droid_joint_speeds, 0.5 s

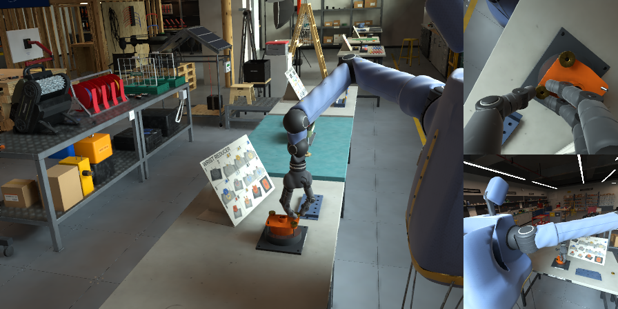R joints 104 59 -119 132 -72 -6 126, 539 -330 102, 0 1 -100, 84 54 0, 14, tips 0 -19 176, 15 17 177, -15 16 177. Torso joints 773. Base. Camera 282 1133 871, 31 -89 -33, -95 -31 -5

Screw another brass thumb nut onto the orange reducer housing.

[-0.04, 0.01, 0.04, 0.01, -0.02, -0.02, 1.08, 0.93, 0.000, -0.015, 0.007, 0.000, 0.012, 0.004, 0.000, 0.011, 0.004, 0.002, 0.000, 0.000, 0.000]
